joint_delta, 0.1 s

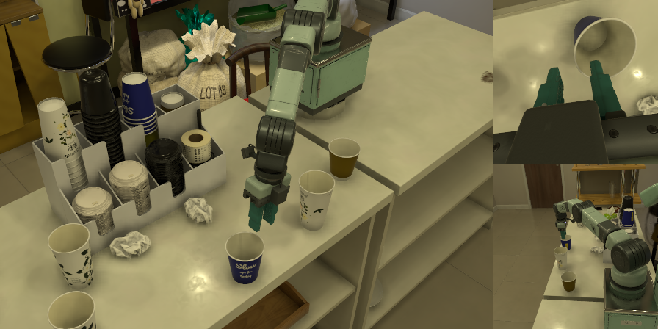R joints 55 74 -1 36 -4 63 -54, 388 -618 146, -1 -14 -99, 1 -99 14, 34. Camera 1023 -1235 1032, -58 52 -63, 67 74 0

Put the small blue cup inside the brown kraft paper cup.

R500497500505500497500500
